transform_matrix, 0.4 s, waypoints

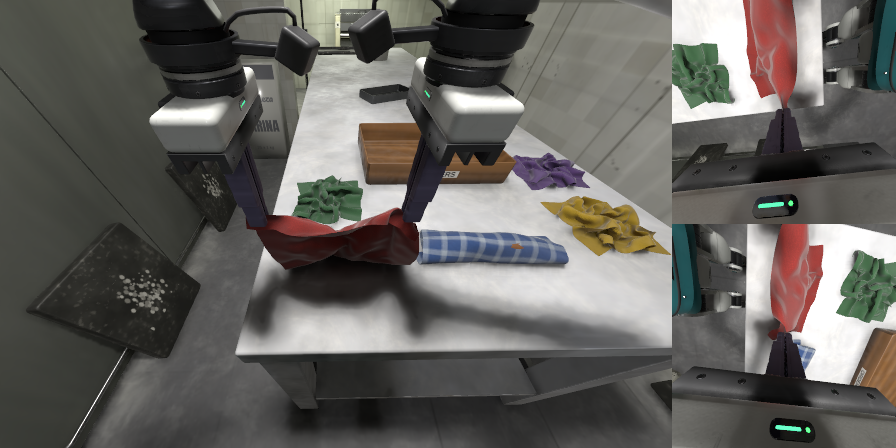R 390 -108 218, 7 0 -100, 100 1 7, 2. L 389 112 210, 7 1 -100, -100 -1 -7, 2. Base. Head 0 45. Camera 151 0 429, 71 0 -71, 0 -100 0
right matrix: -0.005 0.998 0.069 0.390 1.000 0.006 -0.003 -0.108 -0.003 0.069 -0.998 0.218; gripper: 0.002
left matrix: 0.011 -0.998 0.066 0.389 -1.000 -0.011 0.007 0.112 -0.007 -0.066 -0.998 0.210; gripper: 0.002
base: 0.000 0.000 0.000
head: -0.001 0.784

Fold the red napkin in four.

right matrix: -0.007 0.990 0.143 0.398 1.000 0.007 -0.003 -0.110 -0.004 0.143 -0.990 0.267; gripper: 0.000
left matrix: 0.012 -0.989 0.147 0.397 -1.000 -0.011 0.006 0.113 -0.005 -0.148 -0.989 0.257; gripper: 0.000
base: 0.000 0.000 -0.001
head: -0.003 0.783
